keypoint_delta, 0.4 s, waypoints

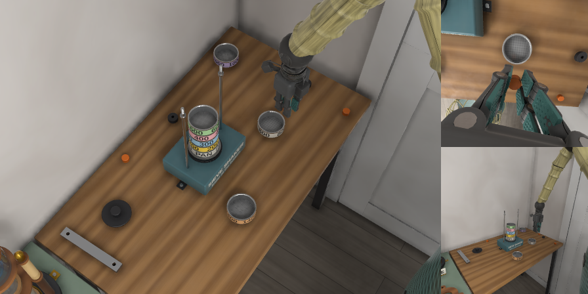R 185 1300 918, 0 100 1, 73 -1 68, 18. Camera 1458, 0 86 52, 100 0 0

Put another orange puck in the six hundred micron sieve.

R395443417510499501491500497
